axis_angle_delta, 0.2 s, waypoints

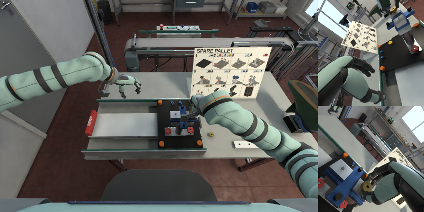R 365 -133 252, 0 1 -100, 100 -1 0, 16, tips 11 25 104, 21 54 105, 5 52 105. L 461 120 249, 0 0 -100, -50 87 0, 46, tips 13 -10 105, 20 -68 106, 5 -69 105. Base. Head 0 54. Camera 76 -1 718, 57 0 -82, 0 -100 0

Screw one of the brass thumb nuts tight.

right position: 0.0 0.3 0.1; rotation: -0.10 -0.09 -0.99 5.0; gripper: 0.1; thumb: 0.6 1.7 -0.5; index: -0.2 -1.1 -0.3; middle: 0.0 -0.6 -0.3
left position: 0.0 0.1 0.0; rotation: -0.99 0.06 -0.09 0.1; gripper: 4.6; thumb: 0.0 0.0 0.0; index: 0.0 0.0 0.0; middle: 0.0 0.0 0.0
base: 0.0 0.0 0.0
